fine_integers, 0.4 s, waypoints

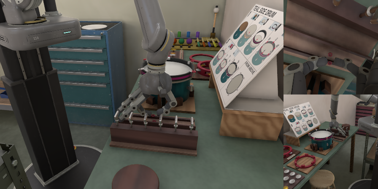R 549 171 34, -2 -3 -100, -65 -76 3, 17, tips 0 -21 158, 30 125 157, 0 19 160, -30 125 157. Base. Camera 954 -342 468, -59 65 -47, 75 66 -2
54857,17116,3377,29170,-10771,-176,1668,0,-2132,15767,3034,12471,15694,0,1865,16029,-3034,12461,15700,0,0,0

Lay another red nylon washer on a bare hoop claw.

54899,17120,365,29135,-10860,-180,1667,0,-2137,15774,3034,12492,15728,0,1802,16020,-3034,12455,15706,-9,1,3
